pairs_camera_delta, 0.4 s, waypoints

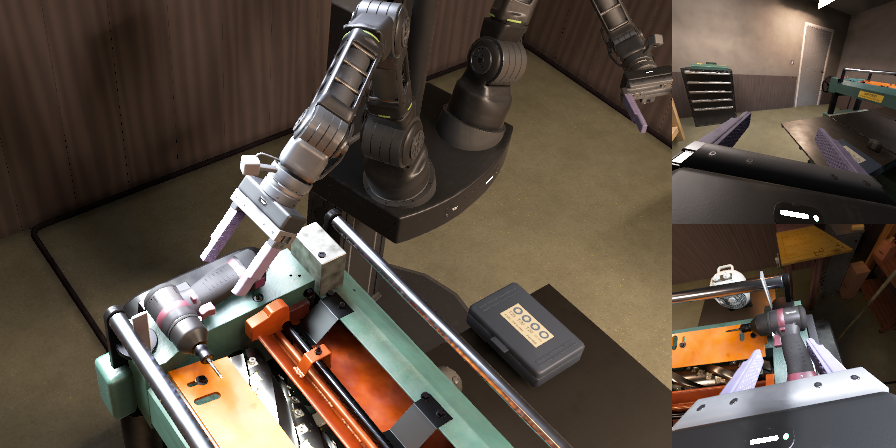R -171 73 1405, -57 79 22, -64 -59 50, 74. L 721 -223 1958, 16 78 -60, -98 16 -5, 110. Camera 1269, 7 -72 -69

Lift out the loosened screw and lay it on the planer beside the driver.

R: position x=+79 y=+19 z=-7 rotation rx=+3.1 ry=+7.3 rz=-2.5 grip=-40 | L: position x=+0 y=+0 z=+0
